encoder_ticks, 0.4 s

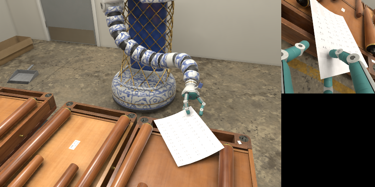R joints -40 17 -18 14 109 24 -36, 725 473 138, 87 12 -47, 11 -99 -4, 41, tips 0 -54 146, 10 6 146, -18 10 147. Torso joints 29. Camera 1622 521 834, -79 -27 -55, -31 95 -2
1591,2241,1840,2212,3283,2320,1634,41,0,-54,146,10,6,146,-18,10,147,29

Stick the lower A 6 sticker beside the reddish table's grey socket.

1579,2240,1848,2212,3289,2320,1640,42,0,-54,146,10,6,146,-18,10,147,30
